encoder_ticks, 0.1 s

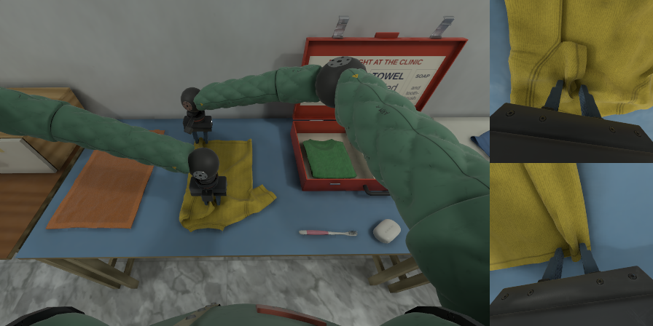R joints 84 3 -110 71 -89 69 -111, 819 193 21, 0 0 -100, -1 100 0, 32. L joints 87 41 -119 129 -114 68 94, 513 115 26, 0 -1 -100, 0 -100 1, 32. Torso joints 712. Base. Head 0 50. Camera 143 4 686, 64 0 -77, 0 -100 0
3009,2078,796,2856,1035,2829,783,32,3036,2514,691,3521,756,2820,3117,32,712,0,0,2048,2047,2616

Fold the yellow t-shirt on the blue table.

3009,2082,796,2859,1034,2829,782,36,3035,2507,693,3519,758,2826,3121,36,712,0,0,2048,2047,2616
